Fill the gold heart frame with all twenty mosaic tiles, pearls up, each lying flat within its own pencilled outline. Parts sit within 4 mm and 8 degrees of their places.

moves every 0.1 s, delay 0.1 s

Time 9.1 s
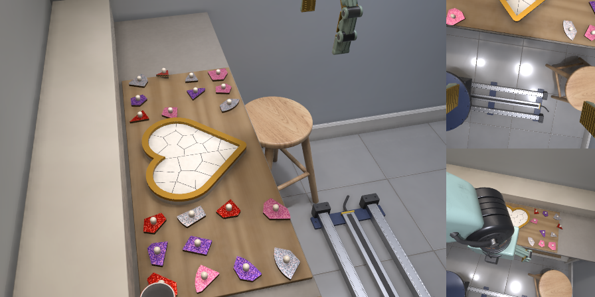C545 R552626467500600500478500598176e608458405

hold
R499500498
R497501495
R491502485500501498500
R484504473501501496500
R475505459501502495500
R470506448502502494500
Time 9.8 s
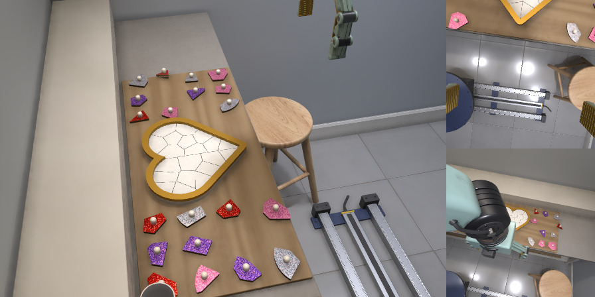C545 R548627461502600500480500598176e605458402

R466507443502502494500
R465508440501503493500
R466508440500503493500
R465508440500503494500
R464508440500502494500
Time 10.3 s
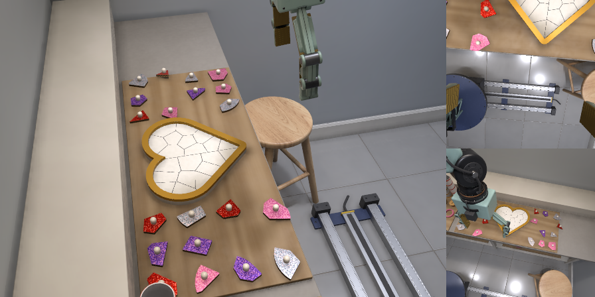C545 R531630433514599504485498599176e589460388

R465508440500502494500
R465508440500503494500
R466508440500503494500
R465508441500503494500
R465508442500503494500
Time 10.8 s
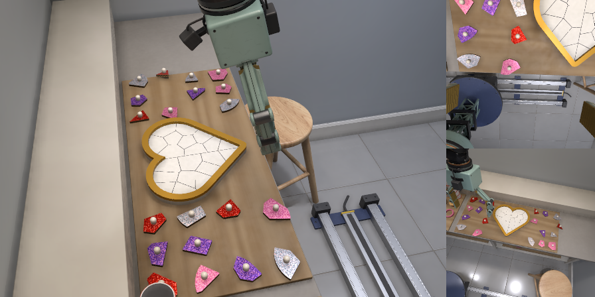C545 R513634402526596507489496599176e570468372

R468508447500502495500
R473507454500502496500
R481505468499502497500
R489503482
R495501493
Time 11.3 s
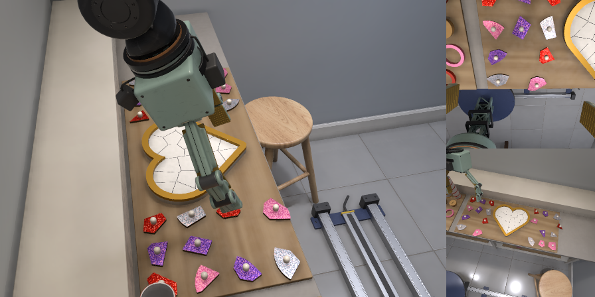C545 R498637377536593509492493599176e554479358

hold
hold
hold
hold
R500502500
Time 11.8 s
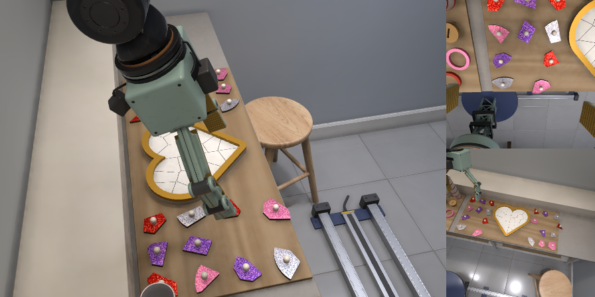C545 R497637376535593507493495600176e553480357

R500509500e500509500
R500517500e500518500
R501525500e499525500
R500528500e497526500
R500527500e497525500
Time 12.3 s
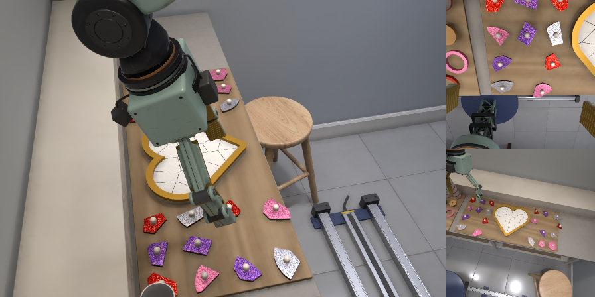C545 R497644376535593507493495600176e553486357

R500524500e499523500
R500520500e501521500
R500521500e501521500
R500520500e501521500
R500514500e503518499
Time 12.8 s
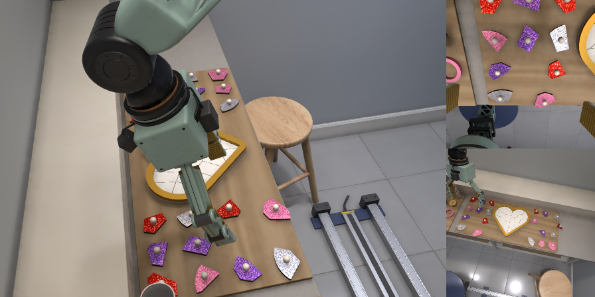C545 R497656376535593507493495600176e553498358

R500506500
hold
hold
hold
hold
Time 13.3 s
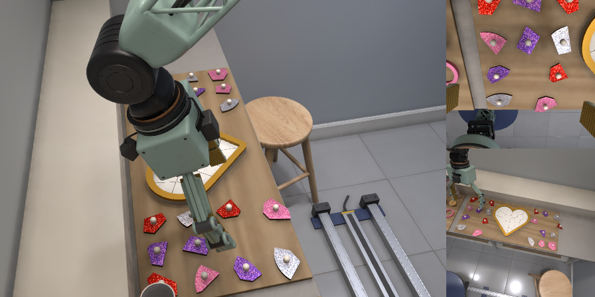C545 R497660376535593507493495600176e554502357

B500499500
B500493500
B500483500
B500470500
B499459500
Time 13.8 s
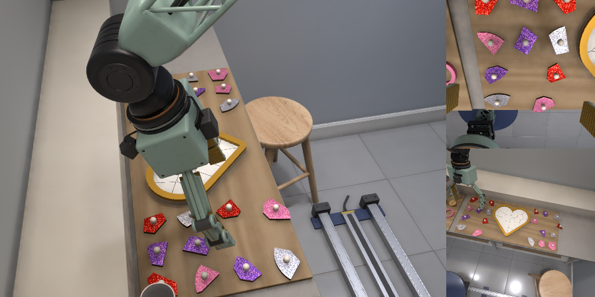C545 R496660378535593507493495600176e553502360

B499449500
B500442500
B500437500
B499436500
B499436500
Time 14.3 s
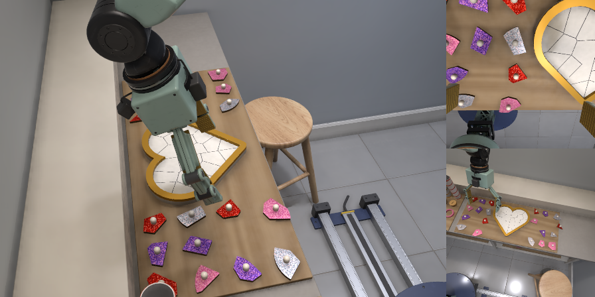C545 R491660404535593507493495600176e548502386

B500439500
B500443500
B499450500
B499460500
B500471500
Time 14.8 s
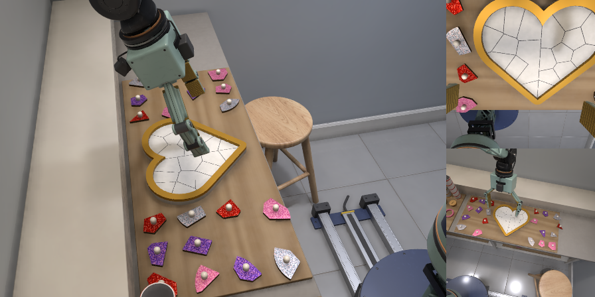C545 R485660434535593507493496600176e541502416

B500483500
hold
hold
hold
hold
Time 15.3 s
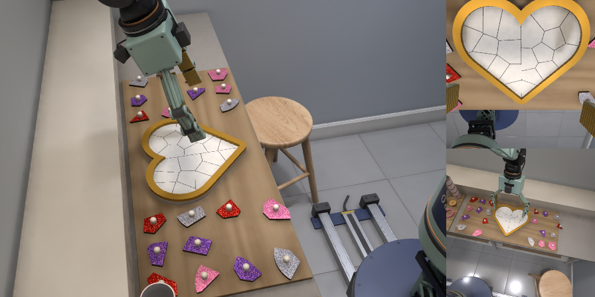C545 R483660442535593506493496600176e540502424

hold
B500498500
B500491500
B500480500
B500467500
B499456500
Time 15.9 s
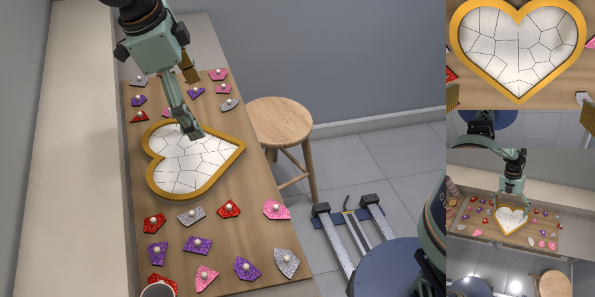C545 R482660444535593507493495600176e539502426

B499447500
B500440499
B500436499
B499435500
B499436500
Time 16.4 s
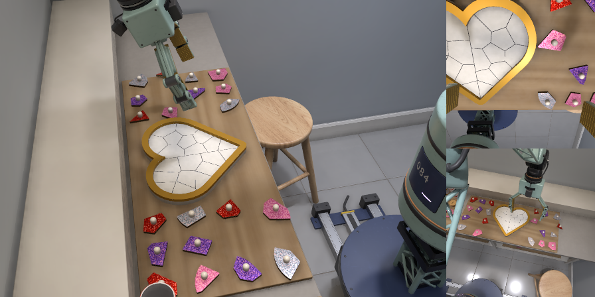C545 R477660472535593507493495600176e534502453

B500440500
B500446499
B499455499
B499465500
B500476500
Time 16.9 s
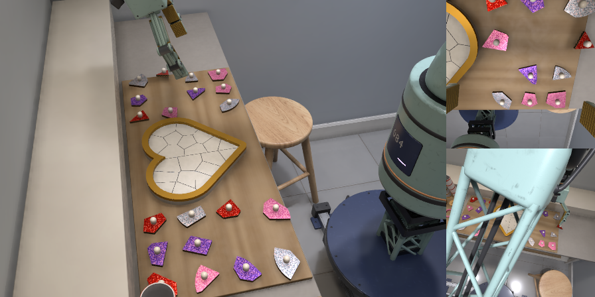C545 R471660501535593506493496600176e528502483

B501488500
hold
hold
hold
hold
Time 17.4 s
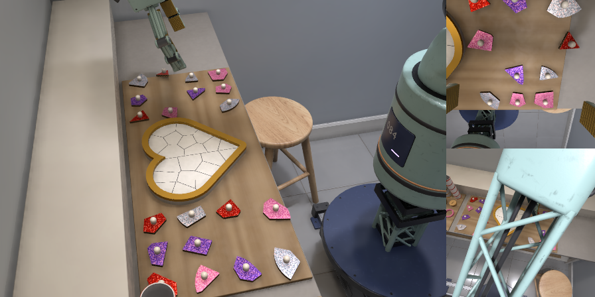C545 R469660507535593507493496600176e526502489

hold
R499501501499499500460
R497503504497498501460
R492507510494494503460
R487512515490490505460
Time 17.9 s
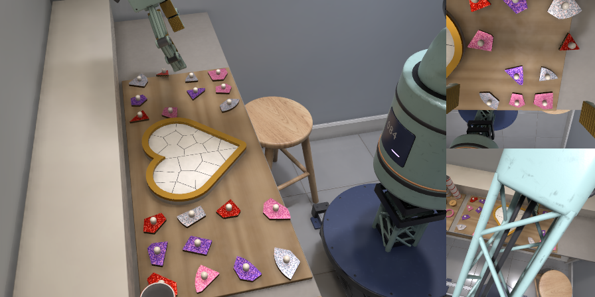C545 R469661507535594506492497600170e526502489

R482517521486486507460
R479520525484484509460
R477521528483482511460
R476522528483482513460
R476521528484482514460
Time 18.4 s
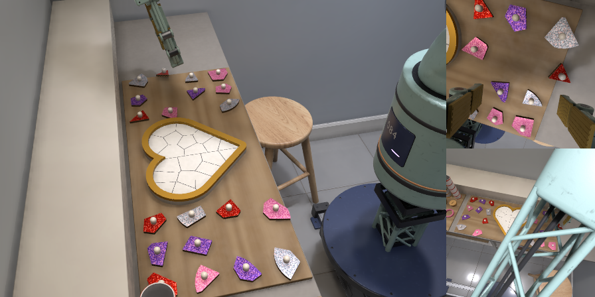C545 R460669518525596491466517593112e523508503

R477520527485483514460
R480518524487485514460
R484515520490488512460
R489509513494492509470
R493505507497496506500
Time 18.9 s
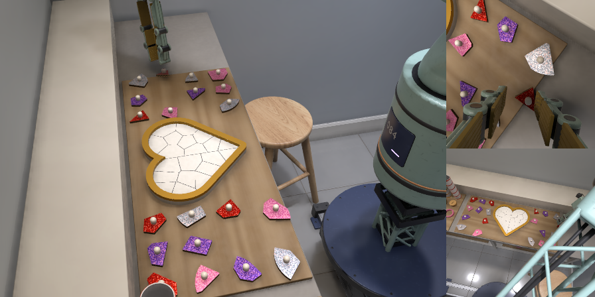C545 R450679531510595472437528573040e521517521

R498502502499499503500
hold
hold
hold
hold
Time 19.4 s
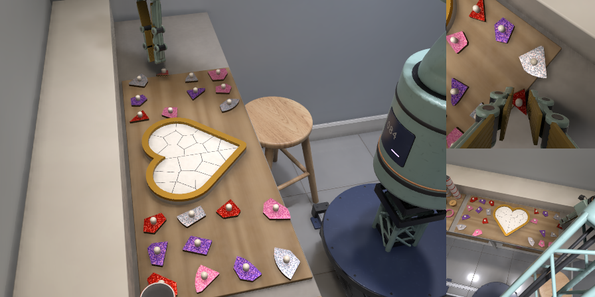C545 R448680532507595470433527569024e521519524

hold
R503506502
R507512503
R509518503
R509518501
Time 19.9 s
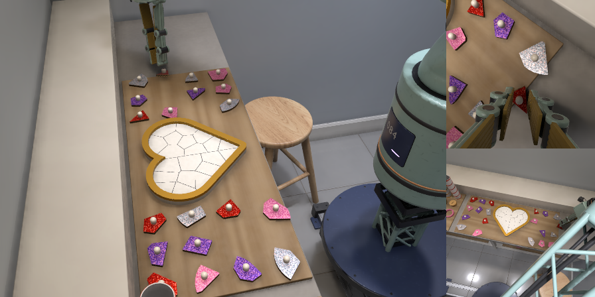C545 R450683533507595470433527569024e521519524

R507516499
R503512499
R501506499500499499500
hold
R500500500500500500500
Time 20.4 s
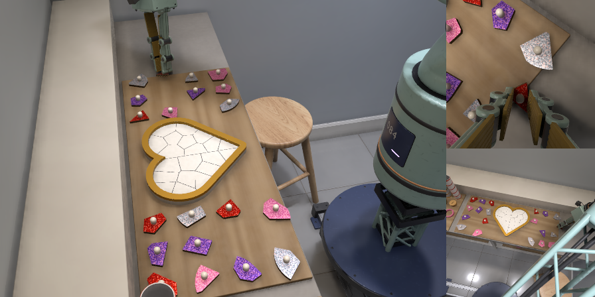C545 R452690533508595469433528569024e519522526

hold
hold
R500500500500500500476
hold
hold
hold
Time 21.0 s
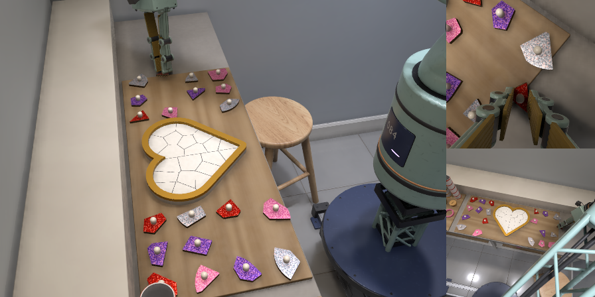C545 R452689533507595470433527569024e519522526

hold
hold
R500498500
R500491500
R500482500
R501475498
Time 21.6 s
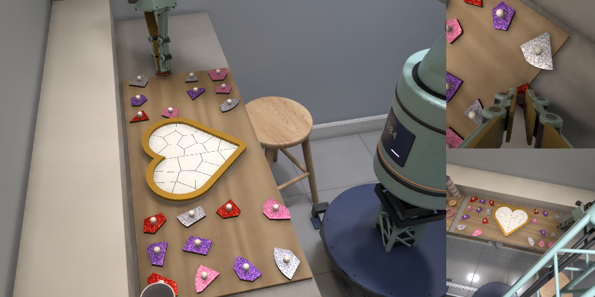C545 R452688533507595469433527569012e520521526

R502474496500502499500
R507478487502507498500
R513484476503512496500
R522491461505518495500
R528497452507523494500
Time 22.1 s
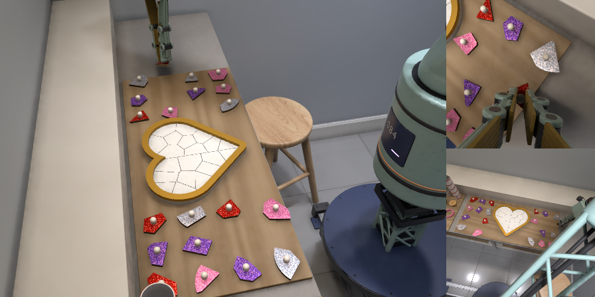C545 R455677528506596471441527576012e526511520

R531500446507526494500
R531499445507528494500
R532499444506528494500
R532499444506528495500
R531500446506527495500
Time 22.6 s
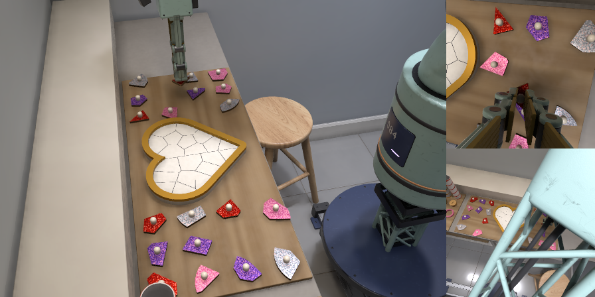C545 R470676501503598481484519597012e534497500

R530499448505526496500
R528500450504525497500
R528499452504525497500
R526500454504523498500
R524501457503522498500
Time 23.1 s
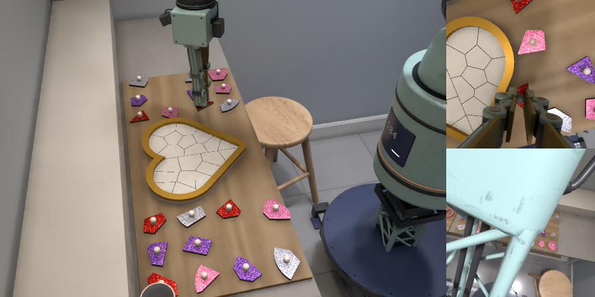C545 R485676474501600491531508595012e541488478

R523502459503521499500
R522502461503521499500
R521504463503519500500
R516505472502514499500
R509505483500509499500
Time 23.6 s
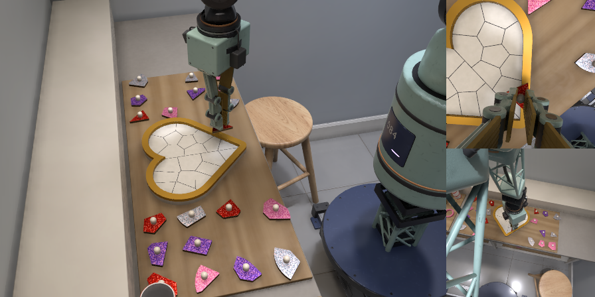C545 R496677453499600499564501577012e546485460

R504505494499504499500
R501504499
hold
R500500500
hold
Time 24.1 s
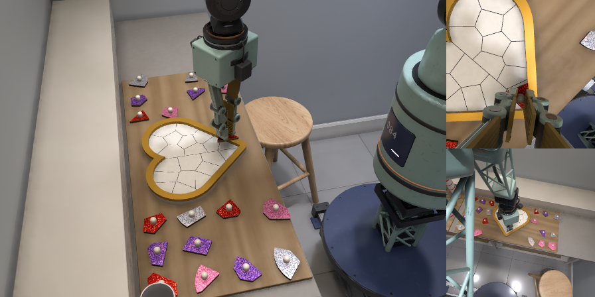C545 R499679449500600500570500571012e545486457

hold
R500506500500499500500
R500512499
R500515499500499500500
R500512500
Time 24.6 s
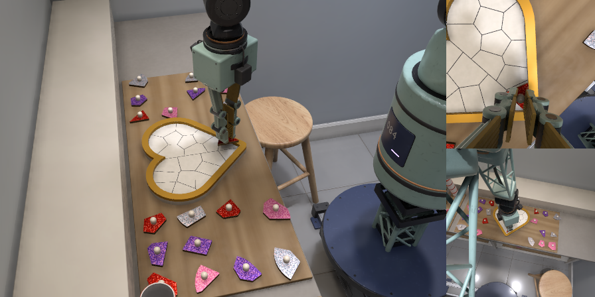C545 R499683448500600500569500572012e543488456

R500508501
R501505501
R501502501
R500502500
R500502500
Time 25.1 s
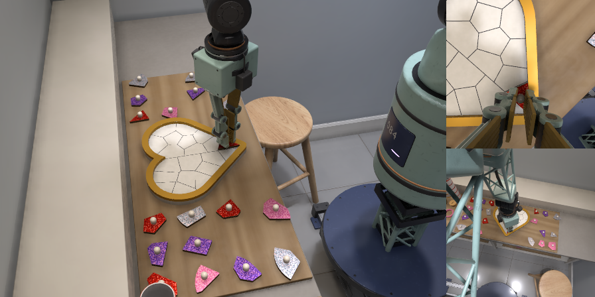C545 R499686449500600500569501572012e540490456

hold
hold
hold
R500501500500500500512
hold
hold
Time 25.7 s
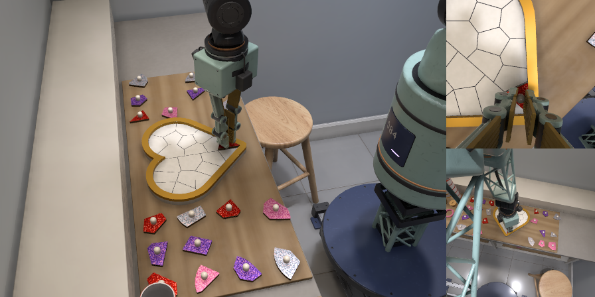C545 R499686449500600500569501572011e539490456

hold
hold
hold
R500497500
R500492500
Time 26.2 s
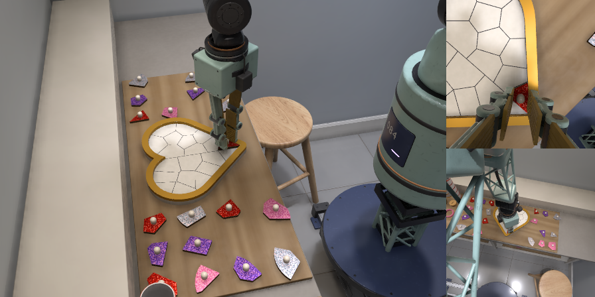C545 R499686449500600500569500572024e539491456

R500487501
R500484502
R500485509
R501488519500501500500
R501493533500502500500
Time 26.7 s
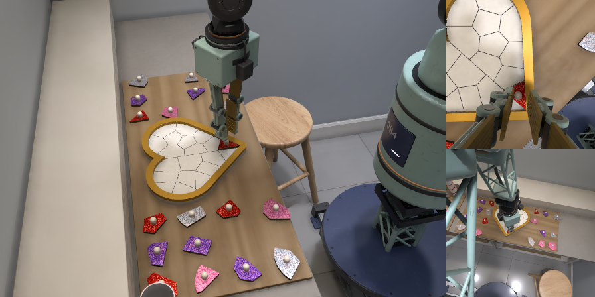C545 R499679451499600500569501572024e545486457

R502498546500503499500
R503500555500503499500
R503500559501503500500
R503501557502503500500
R502505552502503500500
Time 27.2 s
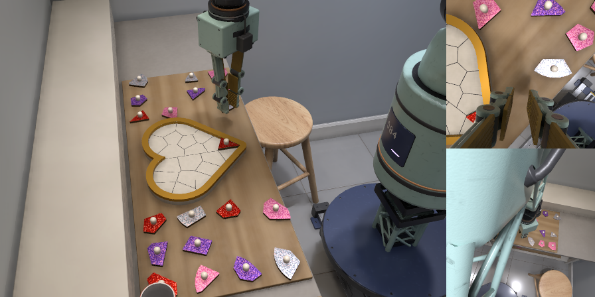C545 R501678476499600498572502569024e546485474

R502510541
R502514528
R501518514503501499500
R500519505
R500516501
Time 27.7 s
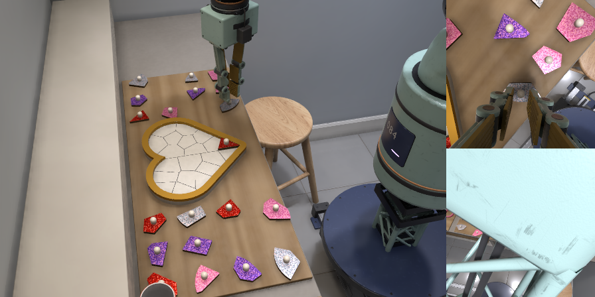C545 R502685492500600498574501567024e542488487

R501512500
R500506500
hold
R500501500
hold
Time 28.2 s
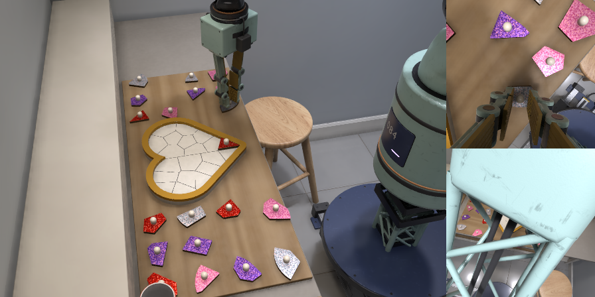C545 R502689492500600500574500567024e537492487

hold
hold
R500500500500500500476
hold
hold
hold
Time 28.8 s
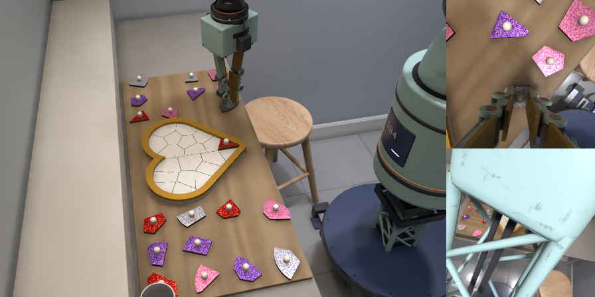C545 R502689492500600500574500567014e537492487

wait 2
R500498500
R500491500
R500483499
R499476499500499500500
R498475499500496500500
